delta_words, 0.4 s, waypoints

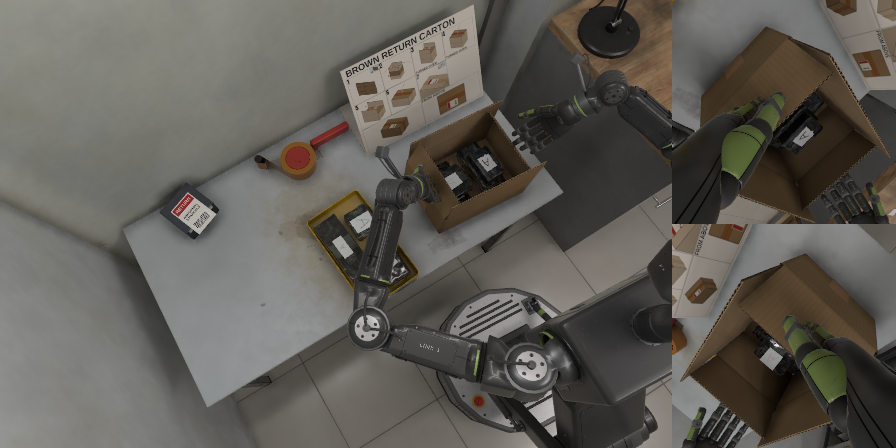R 382 1195 584, -90 11 -42, 2 98 22, 29, tips 56 104 74, 27 144 97, 5 152 104, -17 145 97, -40 123 85. L 208 1195 496, 88 12 45, 18 -98 -9, 31, tips 56 -104 74, 27 -145 96, 5 -155 101, -17 -145 97, -40 -123 85. Base. Camera 1482, -6 96 28, 100 6 0

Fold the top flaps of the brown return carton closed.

R left 4 down 42 near 2 tipnear 4 ccw 1 tipleft 7 open 1t500500500i500500500m500502495r499500500l500501499 L left 7 down 29 near 6 tipaway 4 cw 1 tipright 7 close 1t500500500i500501500m500501502r500500500l501501501 B500499500
